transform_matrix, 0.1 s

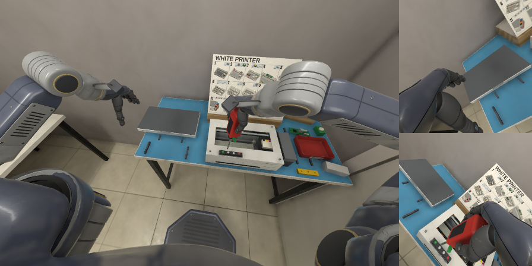R 413 -61 1090, -1 4 -100, 94 34 0, 36, tips 14 20 124, 22 71 125, 4 72 126, -12 70 122, -28 67 109. L 435 330 1073, 0 0 -100, -100 0 0, 96, tips 15 12 123, 21 -105 125, 4 -106 125, -12 -107 122, -28 -104 102. Base. Camera 107 12 1428, 59 9 -80, 15 -99 0
right matrix: -0.338 0.941 -0.009 0.413 0.941 0.338 0.036 -0.061 0.037 0.004 -0.999 1.090; gripper: 0.036; thumb: 0.014 0.020 0.124; index: 0.022 0.071 0.125; middle: 0.004 0.072 0.126; ring: -0.012 0.070 0.122; little: -0.028 0.067 0.109
left matrix: 0.001 -1.000 -0.001 0.435 -1.000 -0.001 -0.004 0.330 0.004 0.001 -1.000 1.073; gripper: 0.096; thumb: 0.015 0.012 0.123; index: 0.021 -0.105 0.125; middle: 0.004 -0.106 0.125; ring: -0.012 -0.107 0.122; little: -0.028 -0.104 0.102
base: 0.000 0.000 0.000

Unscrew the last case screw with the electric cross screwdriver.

right matrix: -0.398 0.917 -0.004 0.412 0.916 0.398 0.041 -0.015 0.039 0.013 -0.999 1.088; gripper: 0.021; thumb: 0.016 0.048 0.116; index: 0.021 0.056 0.122; middle: 0.004 0.063 0.122; ring: -0.012 0.066 0.121
left matrix: 0.000 -1.000 -0.001 0.435 -1.000 0.000 -0.004 0.330 0.004 0.001 -1.000 1.072; thumb: 0.015 0.012 0.124; index: 0.022 -0.106 0.124; ring: -0.013 -0.107 0.121; little: -0.028 -0.104 0.103
